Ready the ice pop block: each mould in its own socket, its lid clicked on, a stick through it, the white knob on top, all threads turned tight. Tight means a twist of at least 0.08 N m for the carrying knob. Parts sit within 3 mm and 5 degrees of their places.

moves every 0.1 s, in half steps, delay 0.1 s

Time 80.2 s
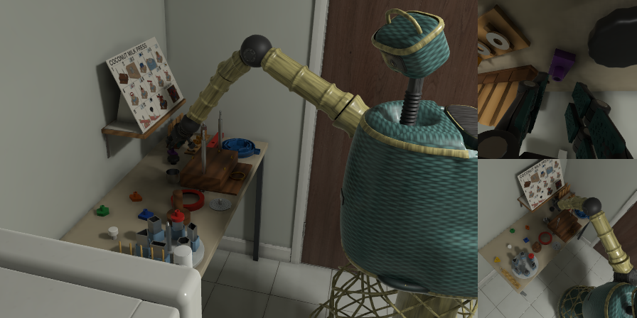C528 R430735740460568562416500446034e518605659

R482526524507510503500e479546502
R488522522
R492514517501500502500
R496504508
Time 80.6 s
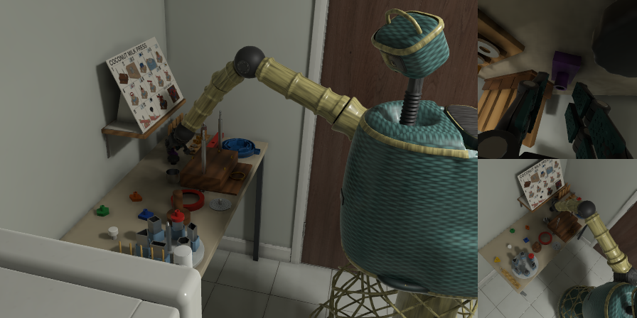C528 R428741745465563569411500455034e513614658

R500500500500500500474
hold
hold
hold
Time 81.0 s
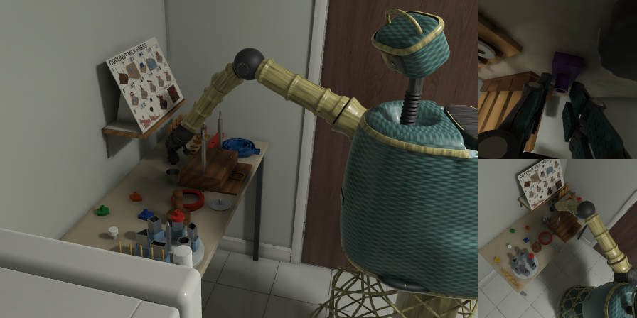C528 R427742746465563569411500455016e513615659

R501496497
R506488491
R515476483
R523464473
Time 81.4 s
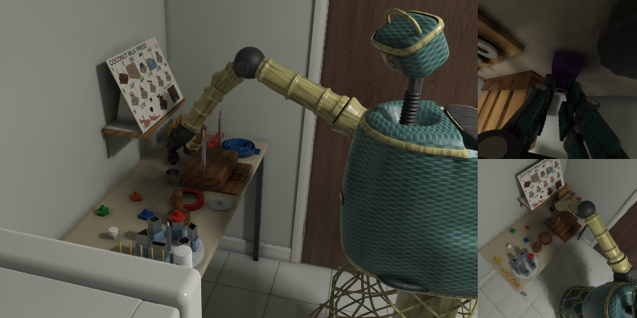C528 R428741745465563569411500455016e514614659

R528456467
R531452464
R533450463500500500500
R539440457500498500500
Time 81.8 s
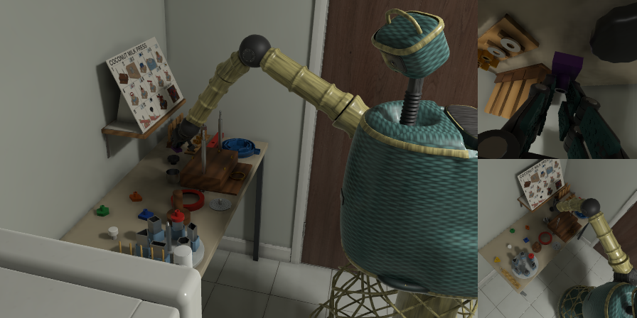C528 R434731737464563569411500454016e518603656

R544426446500494500500
R547412437500492500500
R547404430499492498500
R545402427501492497500
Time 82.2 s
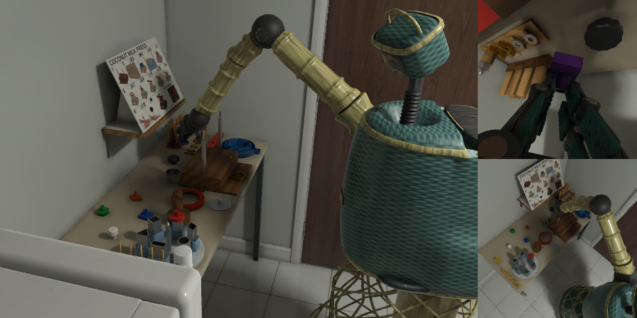C528 R444714725461563567413499450016e528584651

R539402423502490499500
R530406419500488500500
R523410412499488498500e563424433
R515420401499488498500e557434423
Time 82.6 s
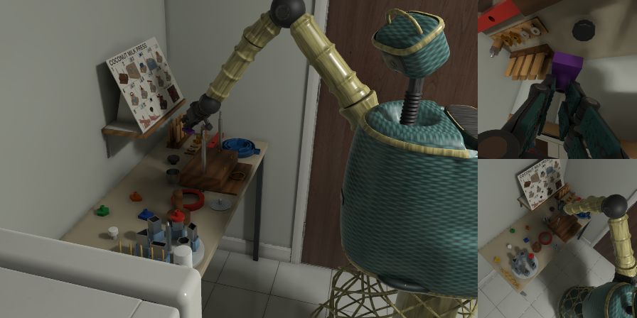C528 R451693708455563564418500443016e542564640

R508432391500486500500
R503452382500486500500
R498472376499486498500
R494492374499486498500
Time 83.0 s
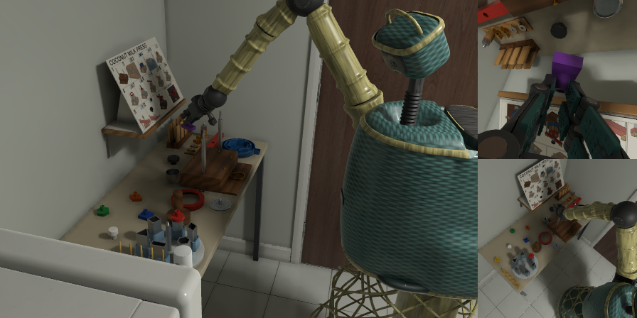C528 R453680684449563559424500435016e554552624

R492508370500484500500e508490454
R492518370500484500500e503496464
R492524373500484500500
R492530373500484500500
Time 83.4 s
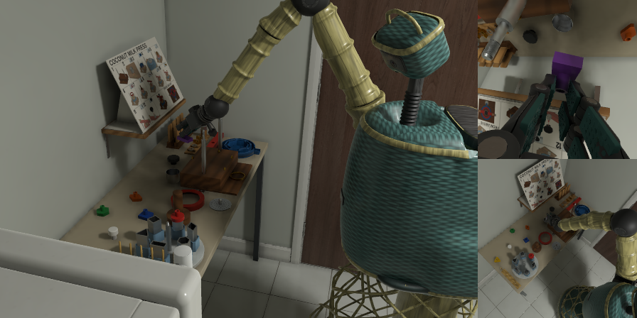C528 R452682655443563553432500427016e556549611

R490534374499484498500
R491536376499484498500
R489536377498484501500e477516462
R489536377498484501500e475518464
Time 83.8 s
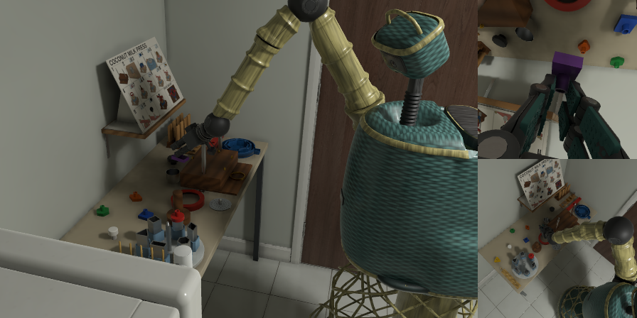C528 R450690628437563546441500419016e552551600

R489534377499484498500e478520452
R491532376499486498500e479522447
R490530374500486500500e472524480
R488526375498486501500e472524490
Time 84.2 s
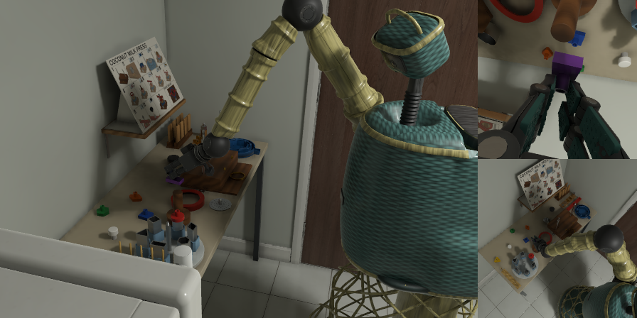C528 R448697600433563539450501413016e547556589

R488524378498488501500e465526502
R490518374500488500500e467526494
R490518374499488498500e463532499
R489518372498490501500e457540500
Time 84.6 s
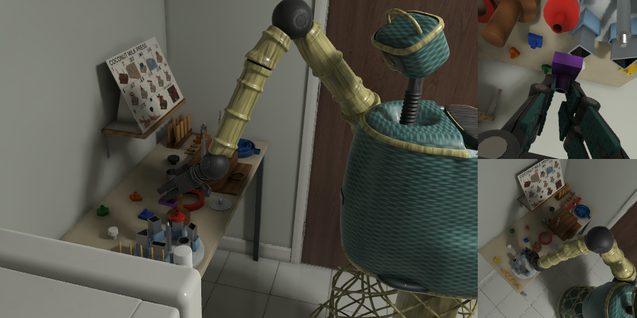C528 R445702572430563533458501409016e540561586

R489520377498492501500e452546496
R489530387500494500500e445556496
R492540402e442562493
R493542440e459550486
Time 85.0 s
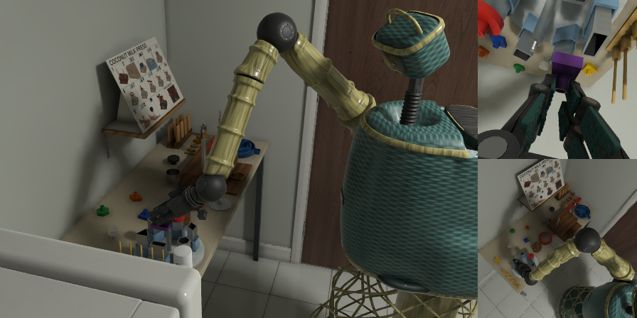C528 R443708546429564530462501407016e530572585

R497536473498498501500
R500518493
hold
R501500502
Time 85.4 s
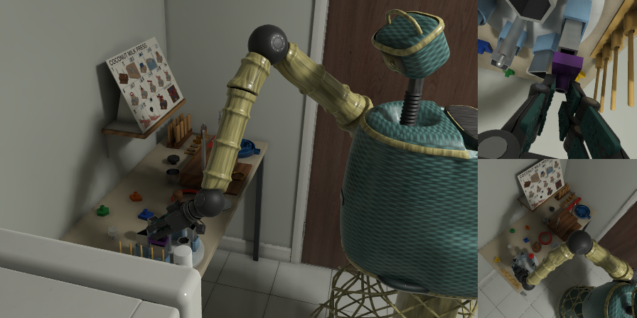C528 R442714540428563528463500407016e524580582

hold
hold
hold
R501506502502500503500e491510501
R501514502502500506500e483520507
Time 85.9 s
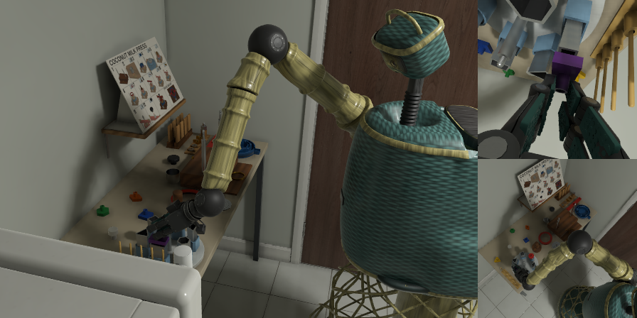C528 R443714540428563529463500407016e524580582

R498520501e479524512
R498520501499500503500e477526516
R499520503e482522510
R498518501501500502500e489516498
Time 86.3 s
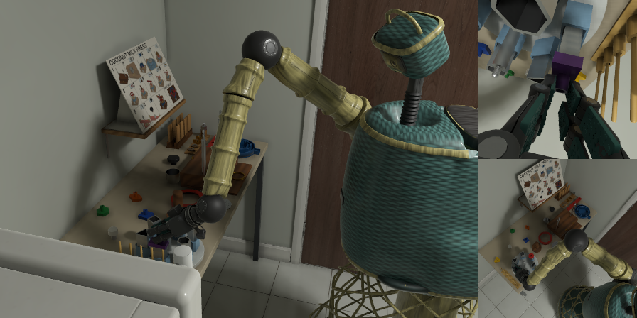C528 R442718541426561529463499407016e519584585

R498514501
R498516501
hold
hold
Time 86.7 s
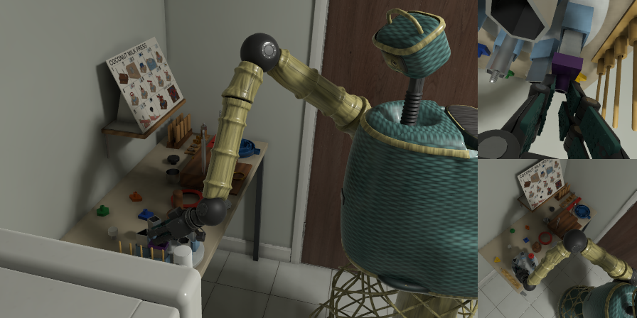C528 R442720541425560529463499407016e518586585

hold
R500504500
R502496499501500497515
R503496498
hold
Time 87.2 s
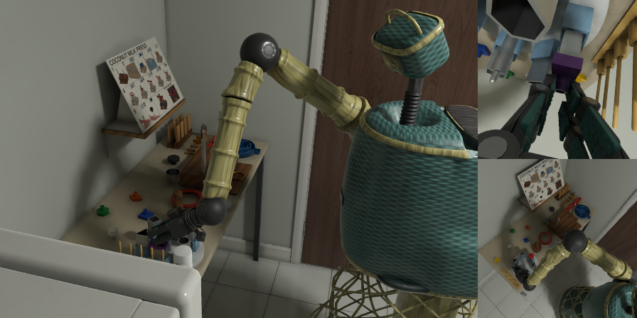C528 R442719541426560529463500407019e518586585

hold
R500496500
R506486498
R512474497
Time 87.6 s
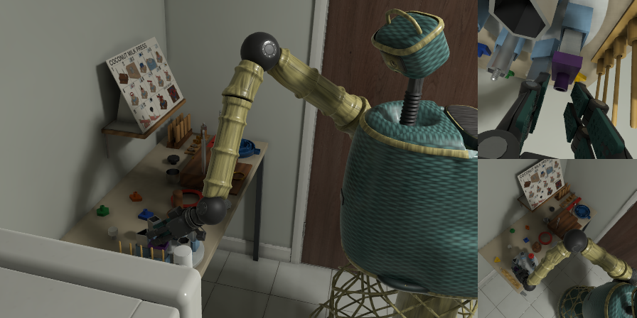C528 R443719541426561529463500407031e518585585

R509466496499504498500
R494464499497512495513
R464476507494526487500
R434492516488538479500
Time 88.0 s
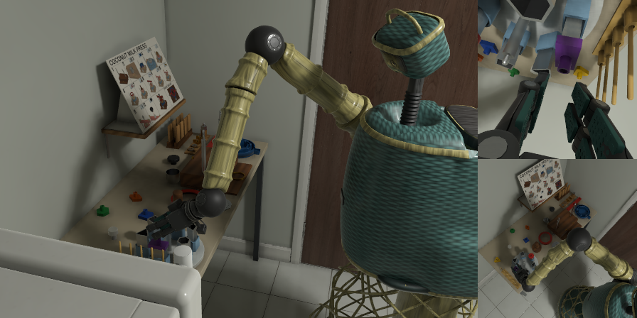C528 R443711540430563533457499410040e521581586

R417504520480552475500
R412512520474564472500
R413516518469570472500
R418522514464570476500
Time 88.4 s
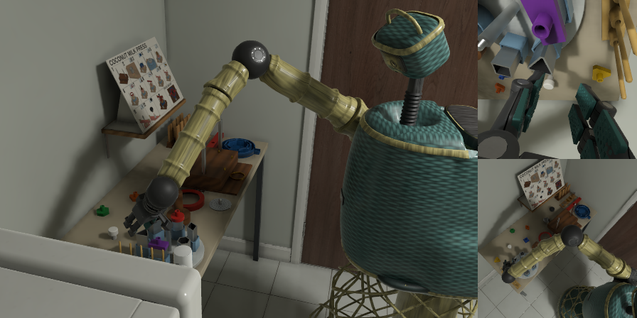C528 R425713544462581545423499437044e512594593

R422530509461570481500
R421536505458572487500
R421542500458572495500
R420548496460568501500
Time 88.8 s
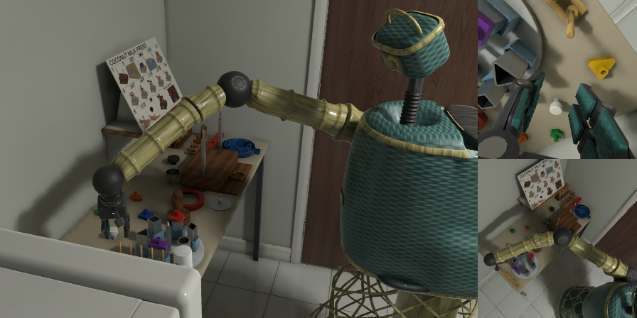C528 R407720546497596529401500487044e500619598

R422550492465560505500
R430552492468552507500
R452546494478536507500
R476534497488520508500
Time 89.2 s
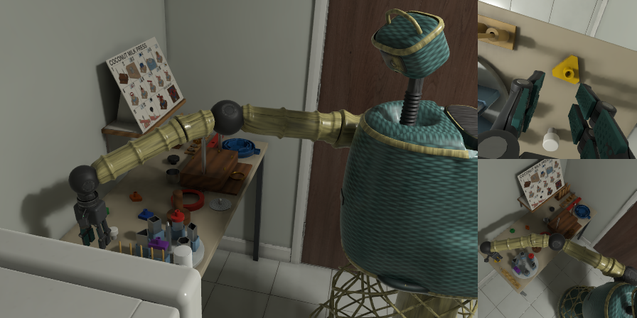C528 R392732545503600503405502531044e494643597

R493514497496508505500
R499502498
R499500498499500503500
hold
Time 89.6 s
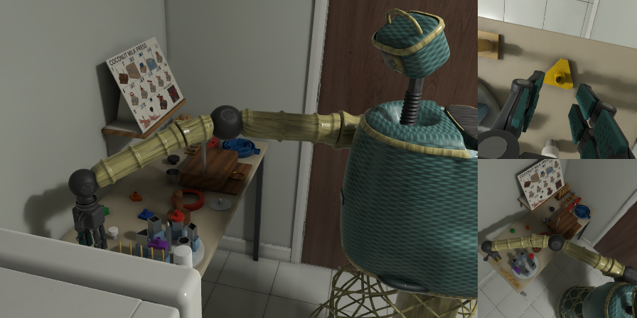C528 R390735545501600500407501536044e494647597

hold
hold
hold
R502508499
R504520502
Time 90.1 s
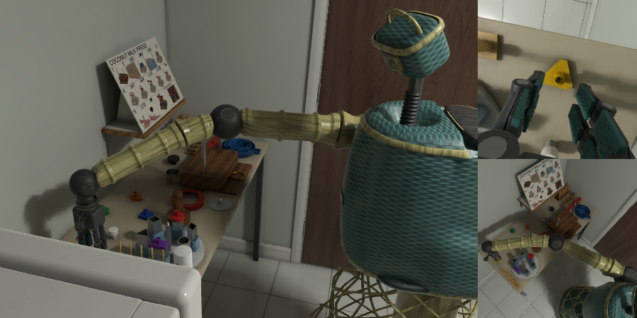C528 R390735545500600500407500536044e494647598

R503536505
R501544504
R501540502
R502528499
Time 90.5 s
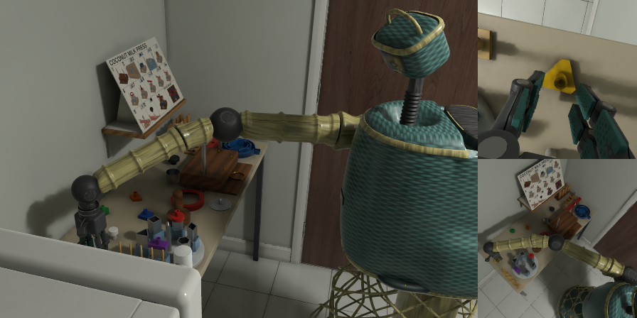C528 R390742545500600500407500536044e493651598

R500512500
R500502500501500502464
R500500500
R502500499500500500500
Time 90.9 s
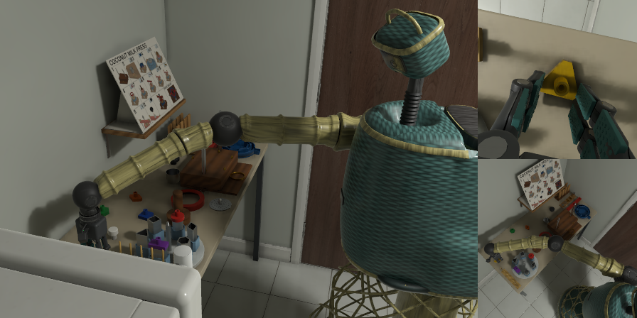C528 R390746545500600500407500536044e493653598

hold
hold
hold
R500496500
R501482502500496500500
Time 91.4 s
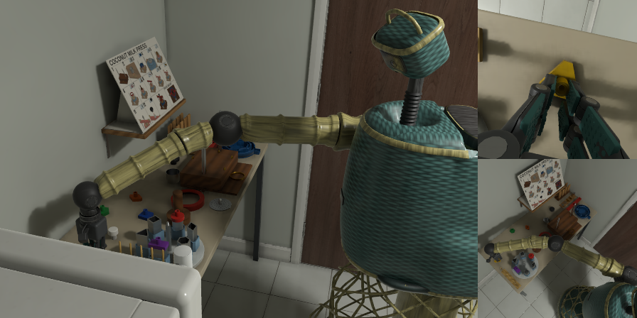C528 R390746545500600500407500536015e493653598

R506462506500488500500
R520434515500470500500e505434540
R537414526502452499500e511410560
R551406529502436499500
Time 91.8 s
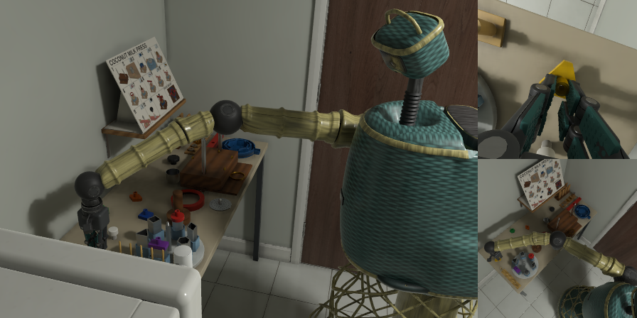C528 R393735548499600500402499520015e494645603

R558408526501424497500
R573418523501420497500
R587436518502422499500
R594462521502428499500
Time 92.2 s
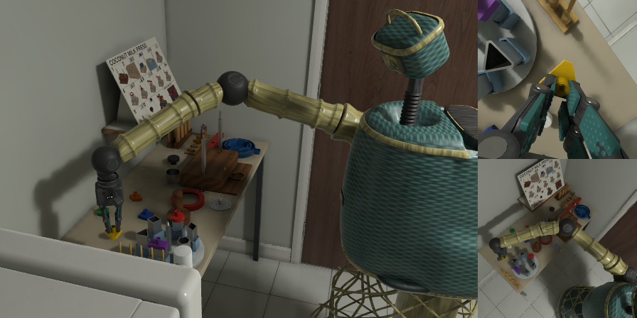C528 R408717553499600500406499465015e498626621

R592488525502440496500e529462575
R567510520501460497500e519478550
R536522510501478497500
R514518503501490497500
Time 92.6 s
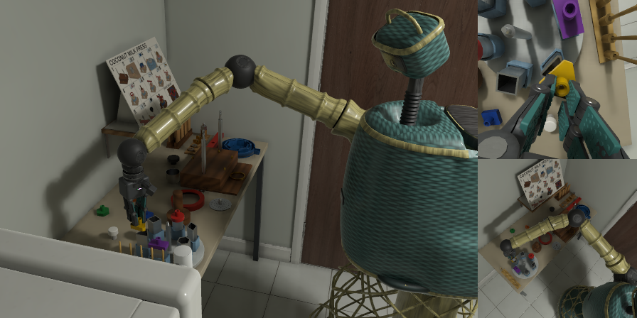C528 R424715557499600501426499432015e505616636

hold
hold
hold
R500510500499498498500
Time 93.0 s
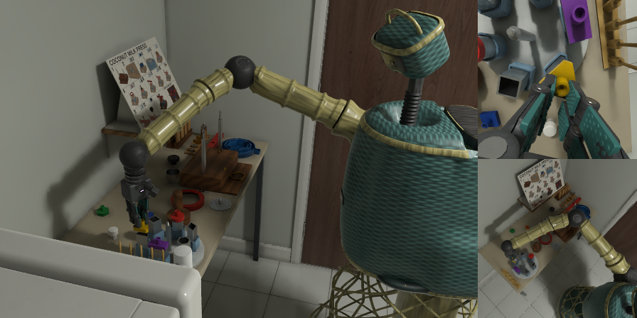C528 R425717558500600501428500430015e504617637

R501518502499498496500
R501522502499498496500
R502522499499498498500
R502524499
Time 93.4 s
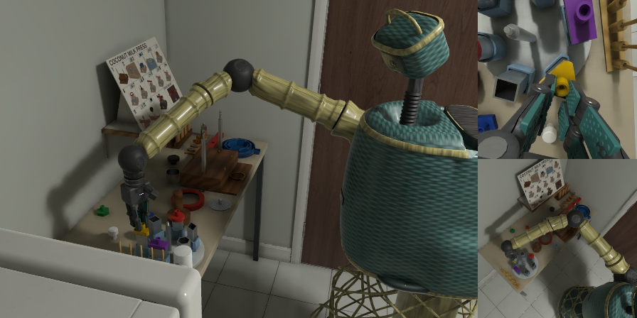C528 R425721558502600500429502429015e504620637

R501524502
R500522500
R500524500
hold
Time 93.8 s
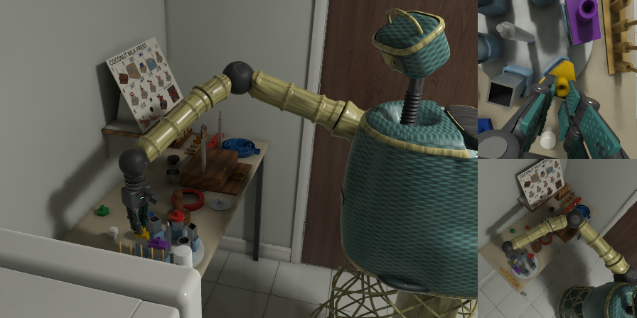C528 R425724558502600499430501429015e503622638

R501524502
hold
hold
R500512500
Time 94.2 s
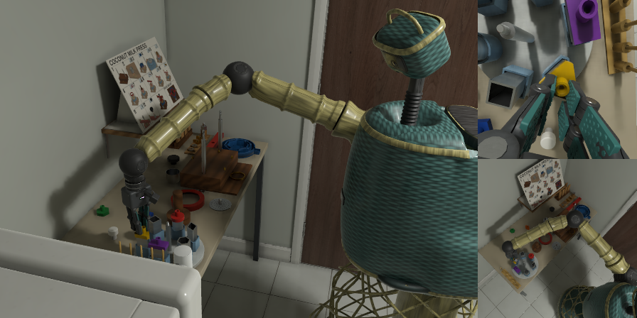C528 R425724558502600499430501429015e503622638

R500502500502500499515
R501500502
hold
hold
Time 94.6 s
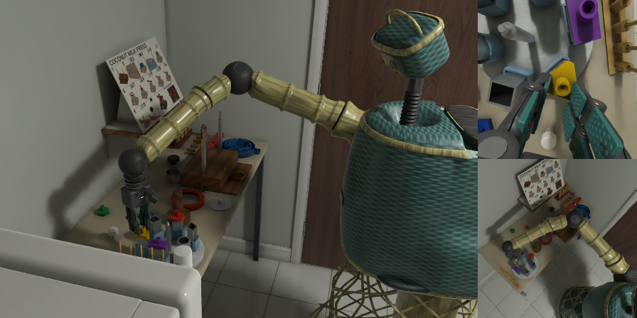C528 R425723558503600499430501429030e503622638

R499498498
R499484498
R498468501500500500514
R494456516
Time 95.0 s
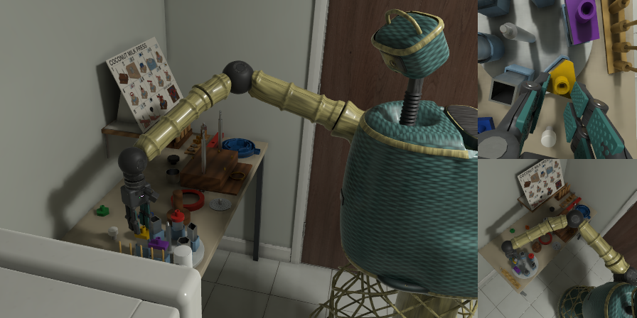C528 R425721558503600499430501429030e503621638

R486458536501502502500
R472472572501506502500
R464490604500508500500
R465514620500510500500e518512558
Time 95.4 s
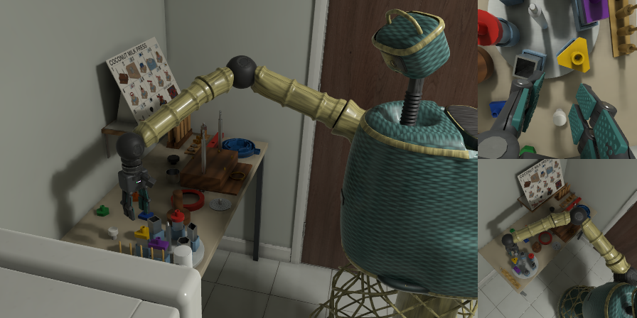C528 R421714569502600500428501431044e506618643

R474534622501512502500e518516558
R482546620501512502500e520520561
R493552618501510502500e521524563
R498556612501510502500
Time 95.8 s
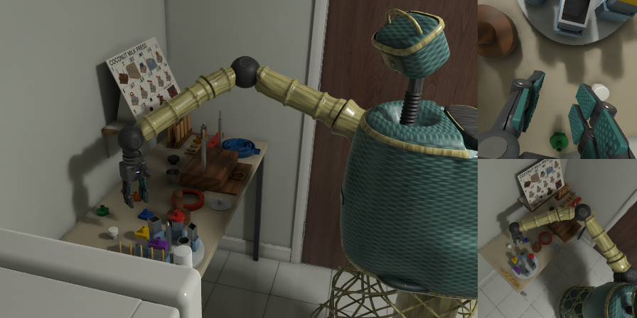C528 R416722596501600500422501437044e509622656

R501556598501508502500
R500548565501506502500
R501536531
R501520509
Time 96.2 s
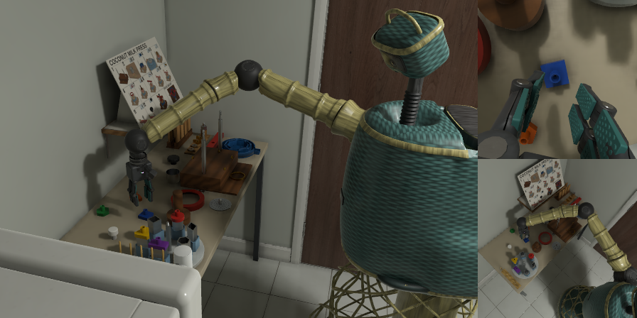C528 R416733615500600500419500442044e513629668

hold
hold
hold
hold
R500508500
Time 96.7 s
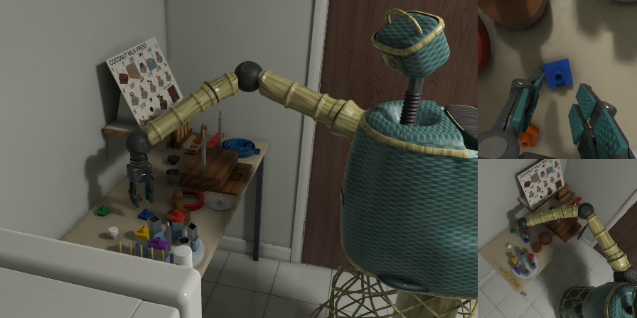C528 R416735616500600500419500442044e513630668

R502520503
R503536505
R502544503500502500500
R503538501
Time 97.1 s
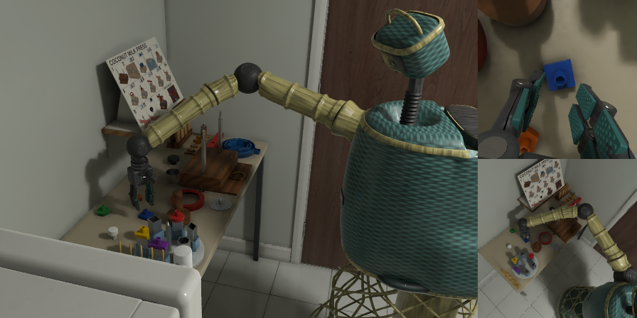C528 R416739616500600500419500442044e513632668

R502526499
R502510499
R502502499500500500464
R500500500
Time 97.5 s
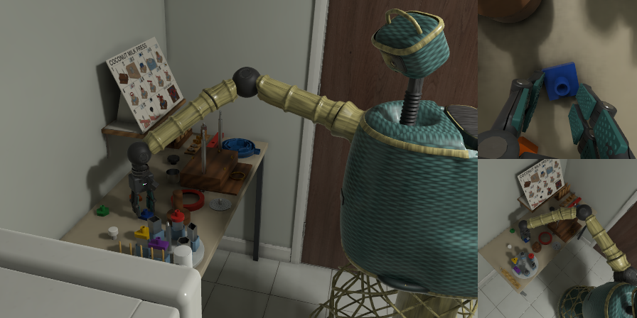C528 R416745616500600500418500442044e512635668

hold
hold
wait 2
R502496499
R502482499
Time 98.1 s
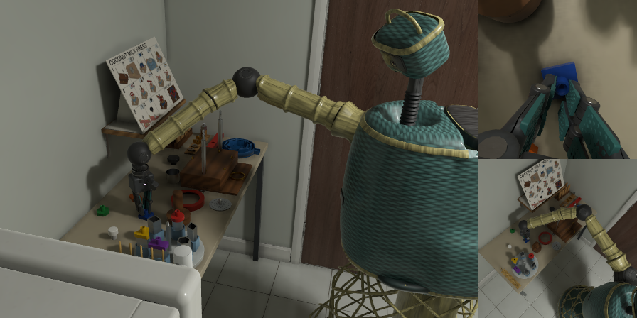C528 R416746616500600500418500442015e512635668

R501464494500502500500
R505438479500508500500
R513414462500516500500
R519404439500524500500e510432479
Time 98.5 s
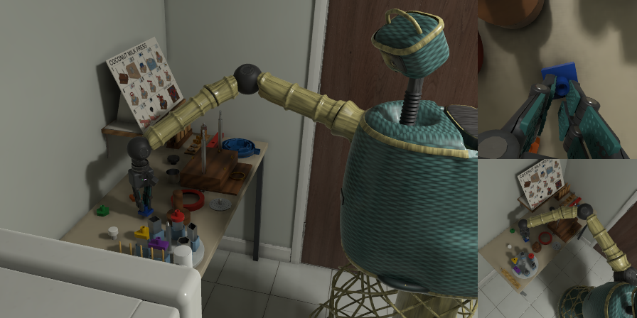C528 R417738615500600500417500445015e513631668

R524408421499528498500e505432468
R534426407499528498500e501440463
R543446399499528498500e500448461
R551470400499524498500e498460461
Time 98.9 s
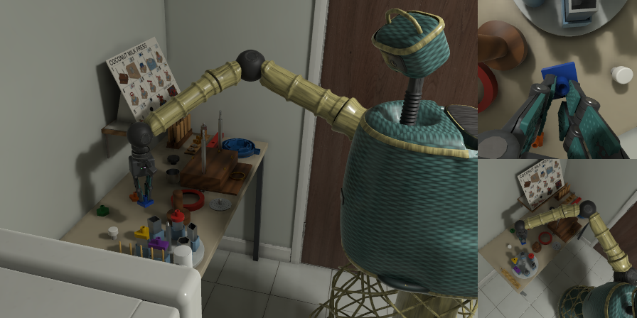C528 R422719598500600500407500462015e514616662

R549490412499518498500e496470462
R535510438
R519518468
R508516490
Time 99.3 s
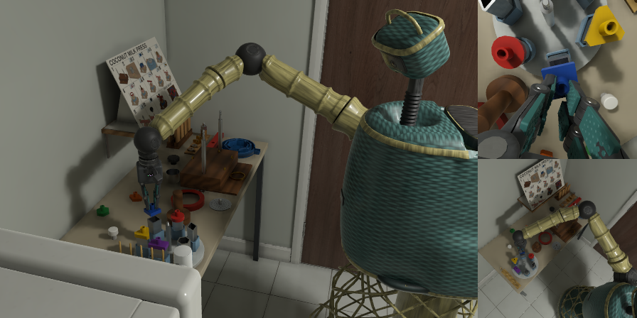C528 R432715580500600500403500475015e514610654

hold
hold
R499498498
hold
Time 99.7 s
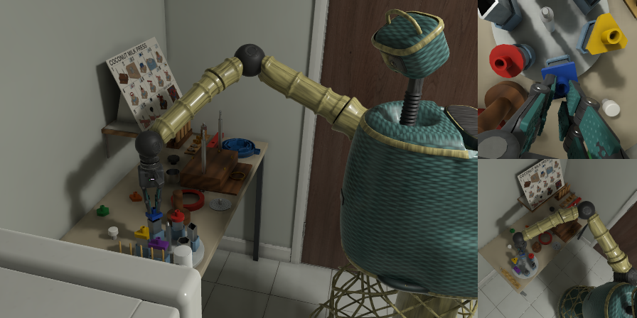C528 R433718578501600499403500475015e513610654

hold
R500506500
R500514500501498502500
R500520500
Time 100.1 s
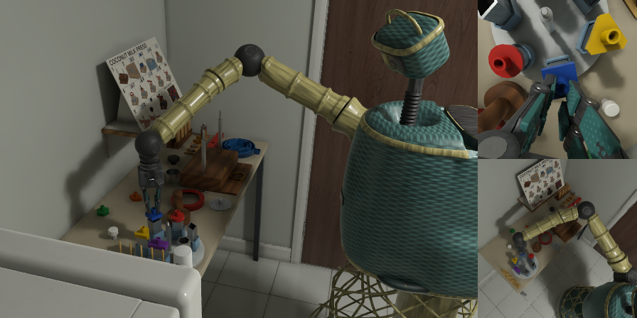C528 R433718578501600499403500475015e513611654

R500522500
R500524500
R500524500
R500520500
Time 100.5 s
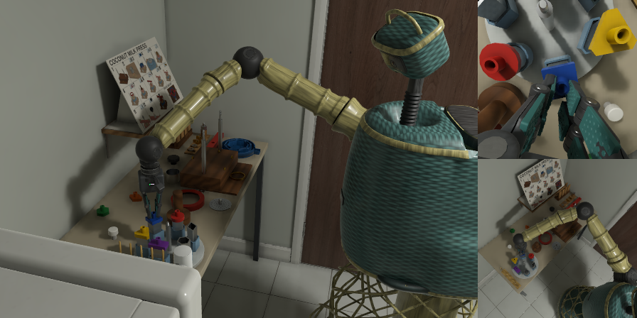C528 R433723578500600500403500474015e512613653

R500526500
hold
R500524500
R500524500503500501500
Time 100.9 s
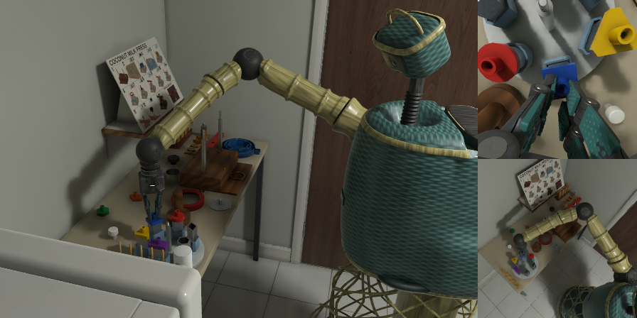C528 R433724578500600499403500474015e511614654

hold
R500522500
R500512500
R500502500503500501515
R500500500
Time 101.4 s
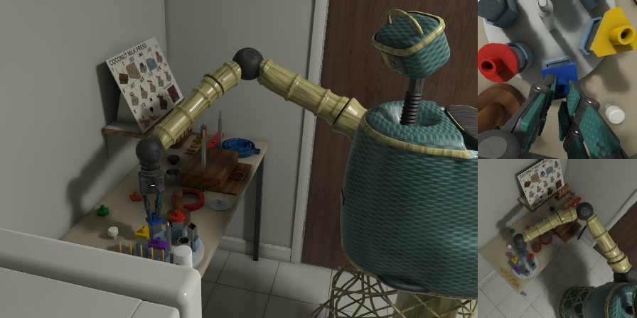C528 R433724578500600500403500474015e511614653

hold
hold
R500498500500500500500
R500488500
